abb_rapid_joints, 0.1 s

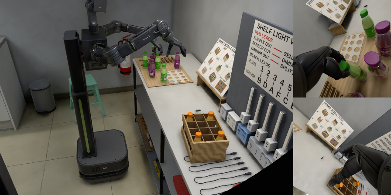R joints 154 72 -128 89 98 -78 14, 499 -443 1252, 0 0 -100, 100 -1 0, 81, tips 13 -10 103, 18 89 104, 3 90 105, -11 90 102, -24 88 86. L joints 86 59 -95 85 100 -45 -19, 591 287 964, 0 0 -100, -77 64 0, 24, tips 13 -19 105, 20 -56 106, 6 -56 106, -9 -34 55, -18 -33 49. Torso joints 745. Base. Camera 41 -1751 1806, 18 83 -52, 98 -22 -1
T_ROB_R: MoveAbsJ [153.7,71.7,-127.7,89.1,98.3,-78.1,14.2], vmax, fine, tool0;
T_ROB_R: g_MoveTo 80.6;
T_ROB_R: Set_thumb [12.6,-10.4,103.3];
T_ROB_R: Set_index [17.7,89.0,104.3];
T_ROB_R: Set_middle [3.3,89.6,105.3];
T_ROB_R: Set_ring [-10.5,89.9,102.2];
T_ROB_R: Set_little [-23.6,87.9,85.8];
T_ROB_L: MoveAbsJ [85.6,59.2,-95.0,85.0,100.0,-45.3,-19.4], vmax, fine, tool0;
T_ROB_L: g_MoveTo 24.4;
T_ROB_L: Set_thumb [12.8,-19.0,104.6];
T_ROB_L: Set_index [20.3,-56.2,105.8];
T_ROB_L: Set_middle [5.5,-55.7,105.6];
T_ROB_L: Set_ring [-8.5,-33.9,54.5];
T_ROB_L: Set_little [-17.9,-32.6,49.1];
Set_torso [745.1];
Set_base [0.0,0.0,0.0];

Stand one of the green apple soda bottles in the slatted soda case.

T_ROB_R: Set_thumb [12.5,-10.3,103.3];
T_ROB_L: g_MoveTo 9.4;
T_ROB_L: Set_thumb [13.6,-29.5,102.7];
T_ROB_L: Set_index [19.0,-51.4,104.6];
T_ROB_L: Set_middle [5.3,-50.8,103.8];
T_ROB_L: Set_ring [-8.5,-33.6,51.4];
T_ROB_L: Set_little [-16.9,-33.5,46.3];
Set_base [-0.1,0.2,0.0];
